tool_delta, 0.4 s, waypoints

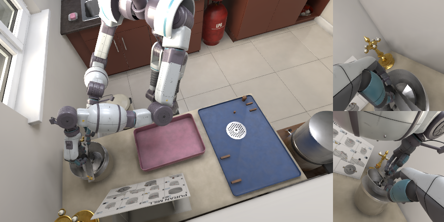R -508 953 435, -12 91 -41, -27 -42 -87, 0, tips 45 96 117, 40 136 150, 8 50 80. L -521 906 287, 2 100 5, 5 -5 100, 19, tips 22 -37 153, 29 -78 154, 6 -75 155. Base. Camera 1113, -8 86 50, 100 9 0

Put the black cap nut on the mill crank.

R500500499t500500500i500499500m500500500 L500500505500500500485t501488497i501506498m500503499 B500500500
